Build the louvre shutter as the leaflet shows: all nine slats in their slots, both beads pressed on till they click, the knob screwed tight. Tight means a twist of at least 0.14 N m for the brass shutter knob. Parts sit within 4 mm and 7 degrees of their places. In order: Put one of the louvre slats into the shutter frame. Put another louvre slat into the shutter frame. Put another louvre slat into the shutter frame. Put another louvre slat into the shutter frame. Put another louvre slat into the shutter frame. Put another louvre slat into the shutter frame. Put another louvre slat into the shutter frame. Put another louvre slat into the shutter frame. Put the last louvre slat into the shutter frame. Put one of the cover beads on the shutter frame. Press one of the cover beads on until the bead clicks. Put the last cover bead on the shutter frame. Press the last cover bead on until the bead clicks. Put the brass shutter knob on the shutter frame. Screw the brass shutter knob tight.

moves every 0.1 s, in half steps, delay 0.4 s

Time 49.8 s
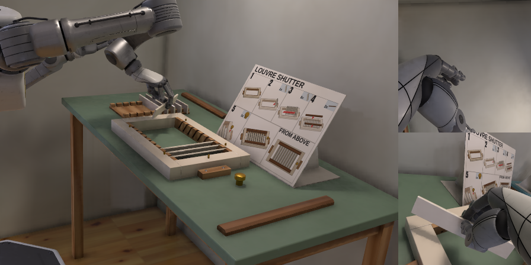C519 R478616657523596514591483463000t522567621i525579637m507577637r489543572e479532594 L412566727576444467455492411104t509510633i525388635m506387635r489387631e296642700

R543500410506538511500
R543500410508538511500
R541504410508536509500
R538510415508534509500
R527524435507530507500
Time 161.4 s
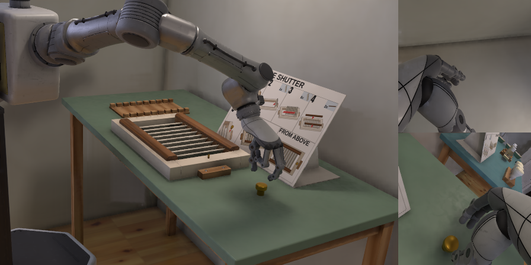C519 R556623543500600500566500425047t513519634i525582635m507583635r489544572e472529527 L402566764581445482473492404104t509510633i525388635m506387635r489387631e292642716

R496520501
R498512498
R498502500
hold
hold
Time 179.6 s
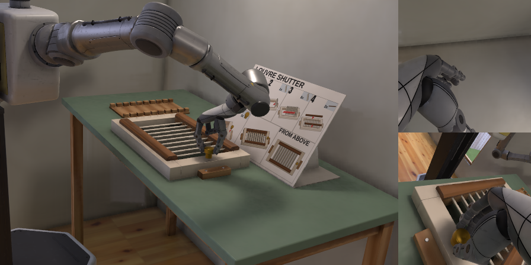C519 R519623577499600499415500552023t515529634i526567635m506568635r489547560e480534532 L402566763581445481473492404104t509510633i525388635m506387635r489387631e292642716

R500498500502610498500t502525492
R502498500502610498500t502525492
R502496498502578498500t502525492m500488495
R500496500502534498500t502525492
Rt502525492
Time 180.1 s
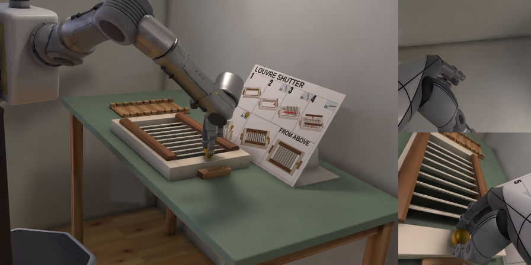C519 R520623578499600499500501600023t515528634i526567635m506567635r489547560e463526521 L402566764581444481473492404104t509510633i525388635m506387635r489387631e293642716

Rt502525492
Rt501523493i498489496m499489495
Rt500511498i499495499m500495498
R500498500500496498500t500499500i500501500m501500500
R500498498500492498500m500501500
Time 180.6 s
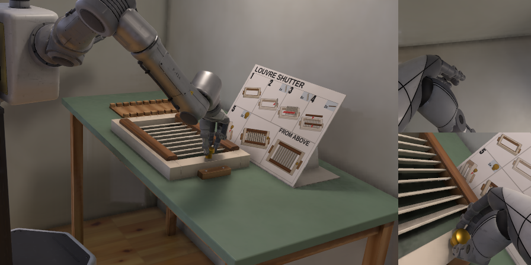C519 R520623578499600500544500590023t515528634i526567635m507567635r489547560e453521517 L402566764581445482473492404104t509510633i525388635m506387635r489387631e293642716

R500498498500490498500i500501500m500501500
R498498500500478500500t500500499i500501500m500501500
R496498501500462500500t500499500i500501500m500502500
R496498501500436500500t499495500i499506500m500506500r500499502
R496498501500408500500i499506500m500507500r500498505
R498498500498392500500t500499500i500505500m500505500r500497507
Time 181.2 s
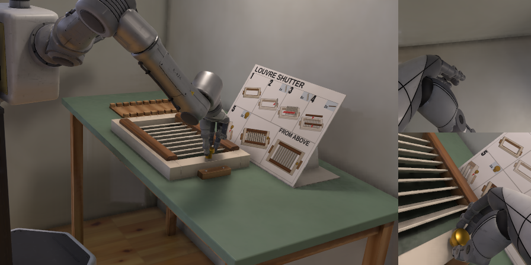C519 R520623578500600500540500592027t514526634i526569636m507569636r489547560e454521517 L402566764581445482473492404104t509510633i525388635m506387635r489387631e293642716

R498500500498388500500t500502500r500498507
R496500499498386500500t501504500r500499506
R496498499498386500500
R496498499496388501500
R496498501496388501500r500500501e560524553
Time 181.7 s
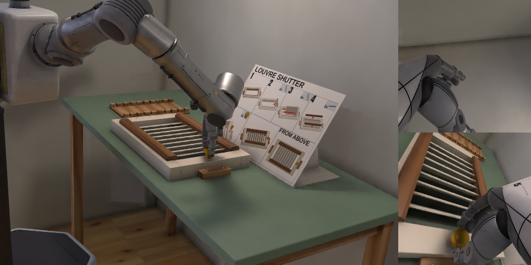C519 R520622578501600500477500597038t514522634i525575636m507576636r489545565e465526522 L402566763581445482473492404104t509510633i525388635m506387635r489387631e293642716

R498498500496386501500
R498494500496386501500
R498498498496388501500
R498498498496388501500
R500498498496386499500
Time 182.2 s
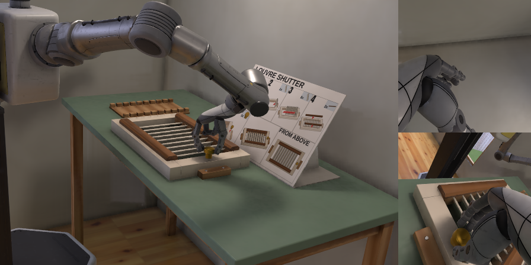C519 R519623577501600501405501531034t514526634i526576636m507576636r489544571e481534533 L402566763581445482473492404104t509510633i525388635m506387635r489387631e293642716

R500496498496386499500
R500496500498388498500
R500496500498388498500
R498498500498386498500
R498498500498386498500
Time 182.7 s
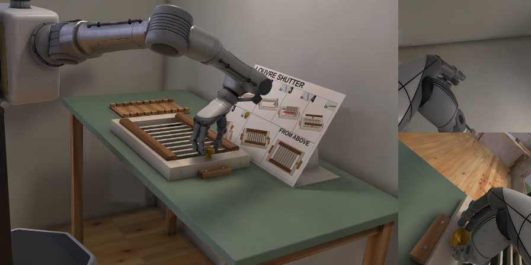C519 R519623577500600501424501435034t514526634i526576636m507576636r489544571e487535541 L402566764581445482473492404104t509510633i525388635m506387635r489387631e293642716

R500498500500388498500
R500496502500388498500
R498496502500386498500
R498496502502386498500e413482436
R496496501502386498500
